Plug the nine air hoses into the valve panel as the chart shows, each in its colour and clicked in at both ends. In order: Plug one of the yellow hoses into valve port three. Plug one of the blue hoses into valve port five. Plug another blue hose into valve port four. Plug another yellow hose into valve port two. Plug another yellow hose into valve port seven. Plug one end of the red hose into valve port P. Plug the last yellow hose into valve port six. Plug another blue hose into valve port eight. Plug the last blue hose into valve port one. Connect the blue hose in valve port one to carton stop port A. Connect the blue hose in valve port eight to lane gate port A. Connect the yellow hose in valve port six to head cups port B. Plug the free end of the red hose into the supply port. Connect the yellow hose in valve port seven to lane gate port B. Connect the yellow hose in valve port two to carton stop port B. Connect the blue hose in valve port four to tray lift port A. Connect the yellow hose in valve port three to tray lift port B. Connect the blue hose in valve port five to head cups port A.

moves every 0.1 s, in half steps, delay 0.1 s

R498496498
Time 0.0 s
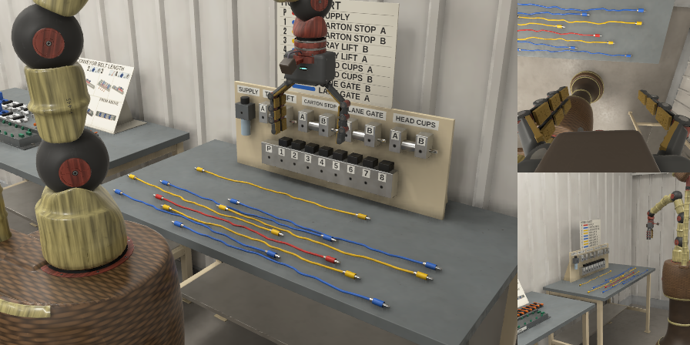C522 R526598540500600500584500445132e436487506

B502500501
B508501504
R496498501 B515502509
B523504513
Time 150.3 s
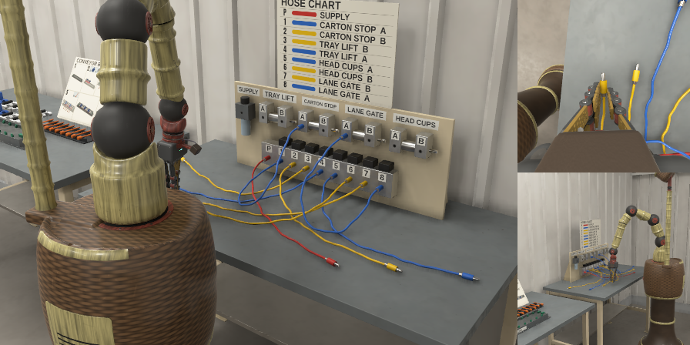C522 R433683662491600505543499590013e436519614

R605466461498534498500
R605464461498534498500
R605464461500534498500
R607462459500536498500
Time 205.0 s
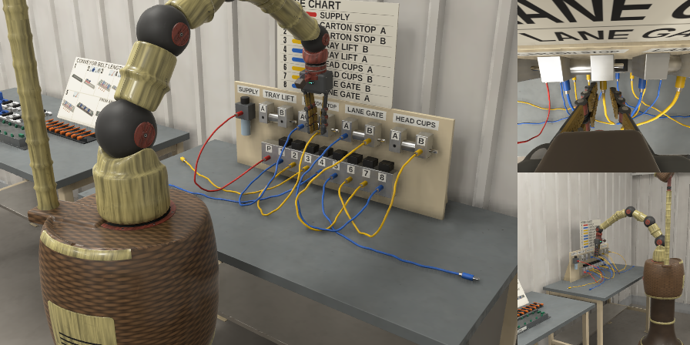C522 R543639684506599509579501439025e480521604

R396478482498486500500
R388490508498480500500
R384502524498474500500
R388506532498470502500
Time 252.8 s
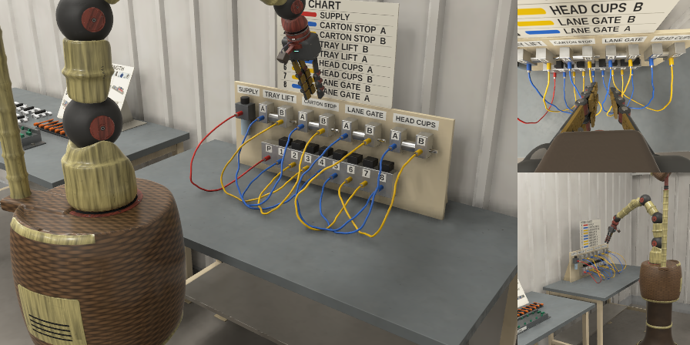C522 R536603658528590533578499437024e440495580

R449468522
R469482511
R486492504500498500500
hold
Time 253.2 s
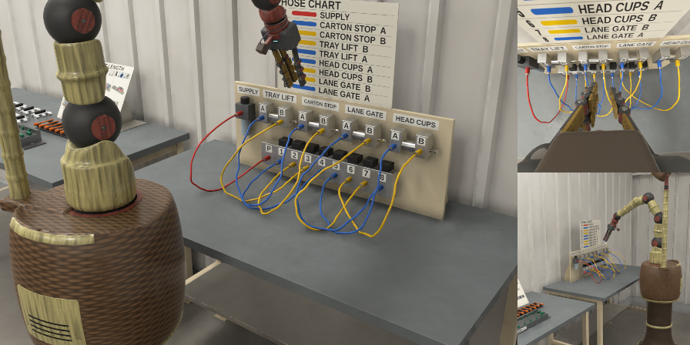C522 R525596663530588537578500437024e431492577

R500496498
hold
hold
hold
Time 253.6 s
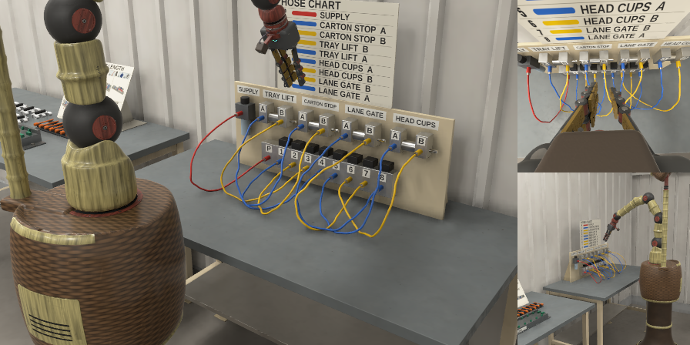C522 R525596663529588537578500438024e431492577

hold
hold
hold
hold
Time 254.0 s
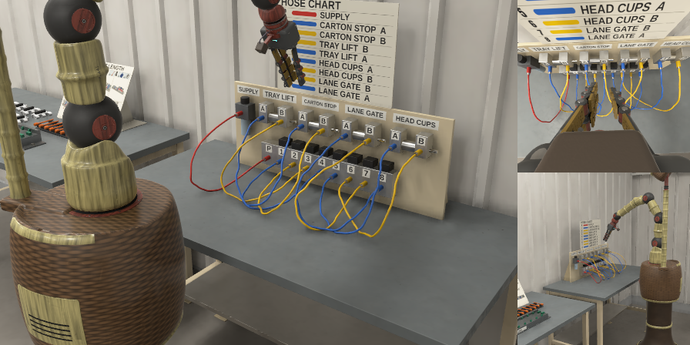C522 R525596663529588537578500438024e431492577

hold
hold
hold
hold
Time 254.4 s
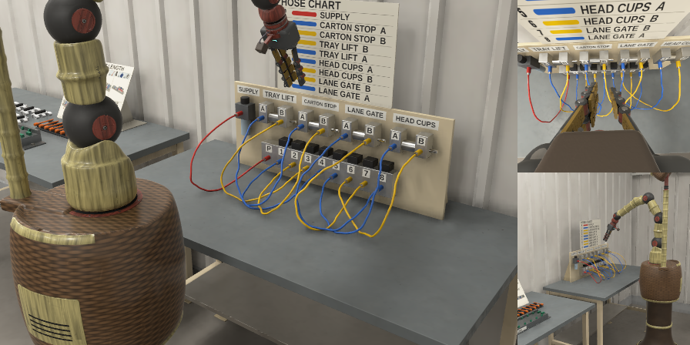C522 R525596663529588537578500438024e431492577

done
